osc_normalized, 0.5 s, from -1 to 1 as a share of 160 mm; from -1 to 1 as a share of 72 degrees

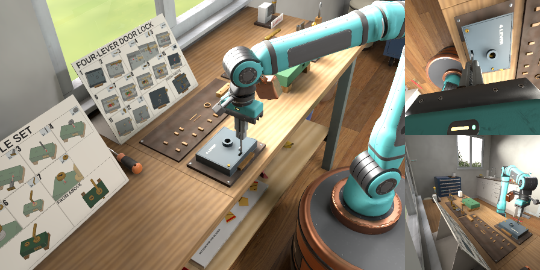R 307 455 970, 0 0 -100, 98 18 0, 4. Camera -285 1117 1737, 57 -50 -65, -69 -72 -5

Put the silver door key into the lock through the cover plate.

[0.001, -0.003, -0.081, 0.000, 0.000, 0.000, 1.00]
